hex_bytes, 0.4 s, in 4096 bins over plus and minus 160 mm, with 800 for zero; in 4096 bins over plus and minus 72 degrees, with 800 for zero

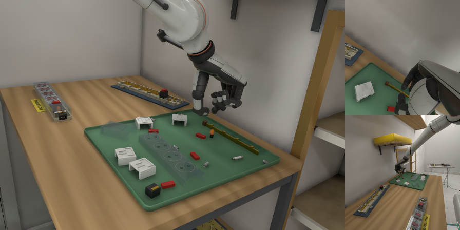R 130 302 745, 0 100 1, 83 0 56, 2, tips 25 50 154, 25 84 157, 9 62 105, -14 57 94, -30 55 85. Camera 365, 3 38 92, 100 -8 0

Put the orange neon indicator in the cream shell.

6237C389E80C803832FC0800800800800800800800800800800800800800800800
